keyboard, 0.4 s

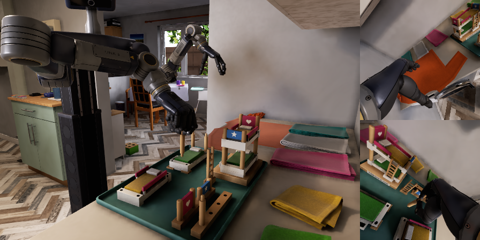R 6 221 675, 4 100 -2, 84 -4 -54, 0, tips 18 36 106, 19 55 107, 7 45 64, -10 42 58, -21 42 52. L 158 63 1234, 0 100 0, -84 0 54, 96, tips 15 12 123, 21 -106 124, 4 -106 125, -13 -107 122, -28 -104 102. Base. Camera 374, 0 25 97, 100 1 0

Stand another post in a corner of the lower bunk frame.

R> a28 f12 w78 k1 l1
